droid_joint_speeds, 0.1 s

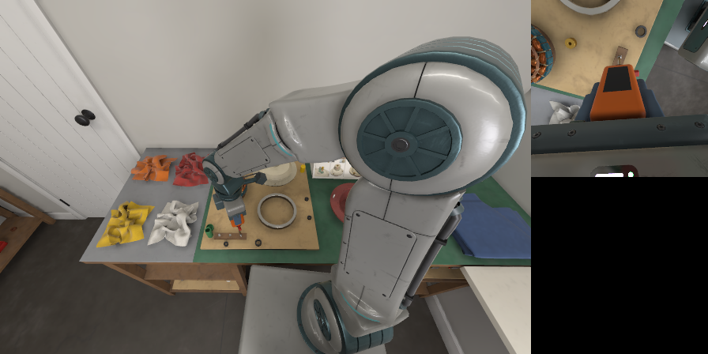R joints -19 10 35 128 -8 44 120, 286 283 179, 0 0 -100, -87 -49 0, 42. Torso joints 530. Base. Camera 0 158 717, 64 7 -77, 10 -99 0

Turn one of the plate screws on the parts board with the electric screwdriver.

[0.00, -0.02, 0.01, -0.01, 0.02, 0.03, -0.01, 0.71, 0.000, 0.000, 0.000, 0.00]
